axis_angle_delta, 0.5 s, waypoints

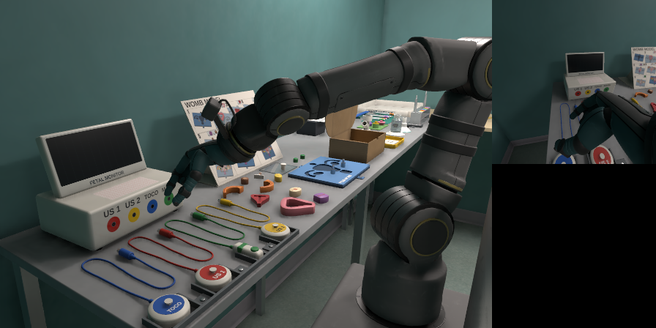R 378 224 214, 33 59 -74, 83 -56 -8, 27, tips 13 9 104, 13 61 106, 5 36 62. Base. Camera -9 642 431, 50 -82 -29, -85 -52 0

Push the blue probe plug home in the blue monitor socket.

position: 5.6 -2.8 -4.9; rotation: -0.17 0.14 -0.98 22.8; gripper: 1.8; thumb: 0.0 0.9 0.0; index: 0.0 -0.3 0.0; middle: 0.0 0.0 0.0
base: 0.0 0.0 0.0
